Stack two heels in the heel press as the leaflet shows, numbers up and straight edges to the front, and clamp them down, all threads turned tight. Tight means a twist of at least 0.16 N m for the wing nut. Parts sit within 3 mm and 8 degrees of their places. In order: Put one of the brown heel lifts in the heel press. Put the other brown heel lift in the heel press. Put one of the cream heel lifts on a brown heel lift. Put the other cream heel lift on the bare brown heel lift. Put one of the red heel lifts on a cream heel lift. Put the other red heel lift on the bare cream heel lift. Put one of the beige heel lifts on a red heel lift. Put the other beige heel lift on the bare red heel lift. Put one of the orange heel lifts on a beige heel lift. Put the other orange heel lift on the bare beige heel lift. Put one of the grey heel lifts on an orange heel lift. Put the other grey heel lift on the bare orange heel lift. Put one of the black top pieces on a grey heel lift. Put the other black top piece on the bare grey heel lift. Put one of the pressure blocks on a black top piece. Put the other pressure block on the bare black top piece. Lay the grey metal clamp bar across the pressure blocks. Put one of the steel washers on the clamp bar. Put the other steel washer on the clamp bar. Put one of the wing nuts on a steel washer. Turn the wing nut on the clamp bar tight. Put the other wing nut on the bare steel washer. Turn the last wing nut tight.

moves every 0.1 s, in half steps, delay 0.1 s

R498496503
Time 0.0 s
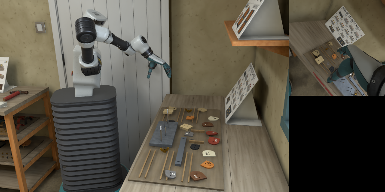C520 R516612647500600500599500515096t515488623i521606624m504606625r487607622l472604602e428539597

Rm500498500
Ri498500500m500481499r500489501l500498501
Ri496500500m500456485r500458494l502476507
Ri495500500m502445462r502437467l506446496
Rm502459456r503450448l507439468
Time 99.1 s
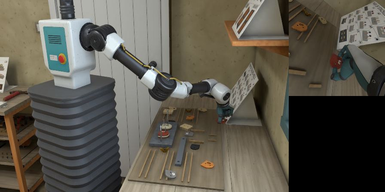C520 R595664594500600501546500589029t516517607i516576608m506546563r490542556l478542551e515595539

hold
hold
hold
R496492499
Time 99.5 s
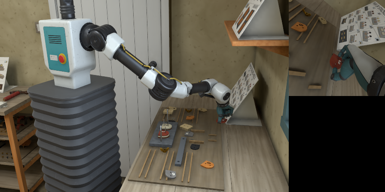C520 R595664595500600500546500589029t516517607i516576608m506546563r490542556l478542551e515595540

R488478499500494500500
R476464500500484500500
R454456499500466500500
R431458501500450500500
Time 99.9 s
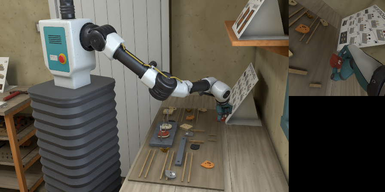C520 R592659595500600500538500592029t516517607i516576608m506546563r490542556l478542551e516591533

R410464500500436500500
R398472499500428500500
R395478500500424500500
R392484500500422503500
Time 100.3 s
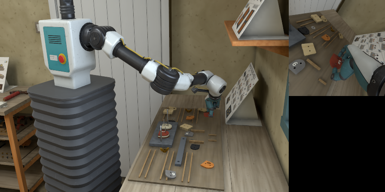C520 R576654594501600500499500600029t516517607i516576608m506546563r490542556l478542551e517582525

R392490500500422503500
R394494501499422502500
R394498501499422502500
R395500500499424502500
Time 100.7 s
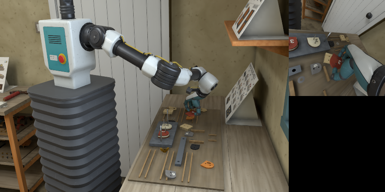C520 R554652594501600500445501584029t516517607i516576608m506546563r490542556l478542551e518578521

R400502500502428501500
R407504501502432501500
R421504501499442502500
R438506501499454502500t499506498i501495499r500501500
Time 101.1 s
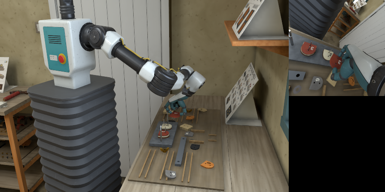C520 R531653594501600501408500540029t516517607i516576608m506546563r490542556l478542551e512589524

R457510502499468502500
R474512502500482500500
R486508502500492500500
hold
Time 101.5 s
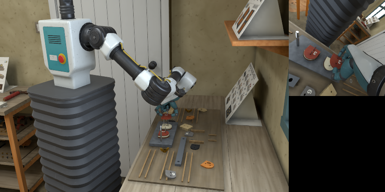C520 R523655594500600501402500520028t515518607i516577608m506546563r490543556l478542551e507596526

hold
hold
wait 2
R500498500
hold
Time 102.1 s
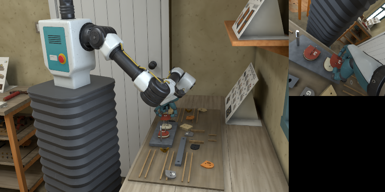C520 R523656594500600500402500520028t515518607i516577608m506546563r490543556l478542551e507596526

hold
R499498502
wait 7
R500500500498502499500
R500504500
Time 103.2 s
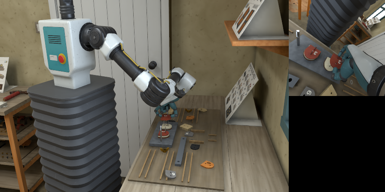C520 R524656594500600500402500520028t515518607i516577608m506546563r490543556l478542551e507597526

R499506502
R499506502t501504499
R499506502
R497508500
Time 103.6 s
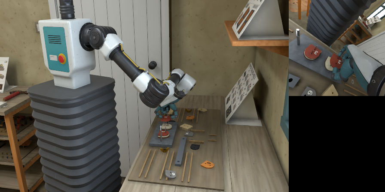C520 R524658594500600500402500521028t516518607i516577608m506546563r490543556l478542551e506598527

R499510502
R499514502
R499518502
R497520500
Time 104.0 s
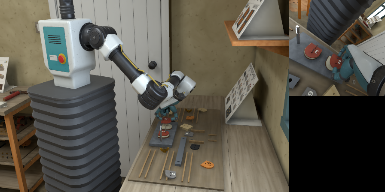C520 R524661594500600500402500521028t516518607i516577608m506546563r490543556l478542551e505600528

R497518500
R497518500
R500518500
R500514500
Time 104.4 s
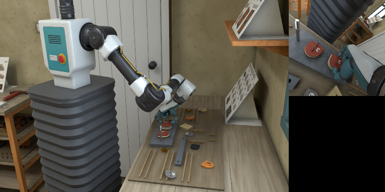C520 R524665594500600500402500521028t516518607i516577608m506546563r490543556l478542551e502604530

R499508502
R497502500
hold
hold
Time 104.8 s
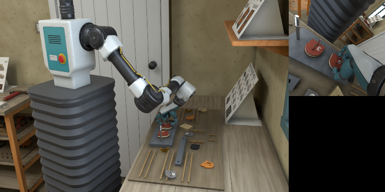C520 R524667594500600500402500521028t516518607i516577608m506546563r490543556l478542551e501605532

Rt500502499i500497499
Rt501500500i500499500
Rt500498501i500502501
Rt500497501i500503502
R499496502
Ri500501500m500499503r500499502l500499502
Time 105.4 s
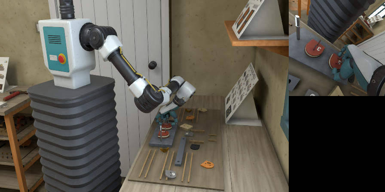C520 R524667594500600500402500521032t516516608i516579610m506546563r490543556l478542551e501605531

Rm500499504l500498503
R499494502m500499507r500498506l500499503
R499488502m500499507l501498503
R497482500r500499503l501498503
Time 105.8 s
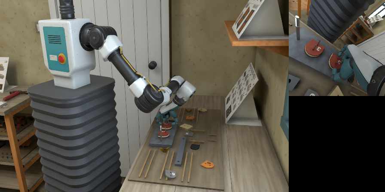C520 R524667594500600500402500521032t516515608i516580609m506544569r490541560l478540554e501605531

R497474500m500500504r500500502l501498503
R499460502r500500502
R499444502r500500502l500500502
R499432502r500500502
